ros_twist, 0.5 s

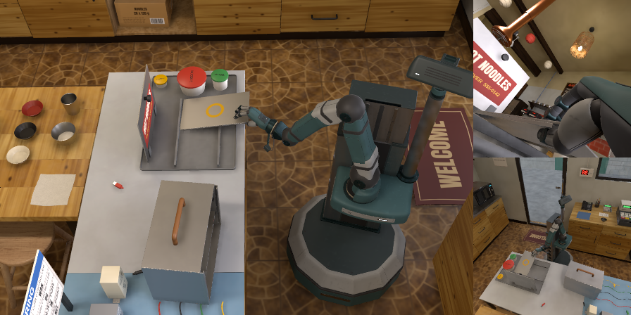R -56 -544 60, -17 -89 -42, -17 -39 90, 0, tips 16 34 123, 22 46 123, 4 51 123. Base. Camera 1365 -88 1775, -57 -19 -80, -27 96 -3

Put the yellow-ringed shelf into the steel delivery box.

twist: {linear: {x: 0.000, y: -0.006, z: 0.041}, angular: {x: -0.17, y: 0.07, z: -0.01}}
gripper: {position: 0.000}
thumb: {thumb_x: -0.001, thumb_y: 0.001, thumb_z: 0.002}
index: {index_x: -0.002, index_y: -0.007, index_z: 0.000}
middle: {middle_x: 0.001, middle_y: -0.005, middle_z: 0.002}
cmd_vel: {linear: {x: 0.000, y: 0.000}, angular: {z: 0.000}}
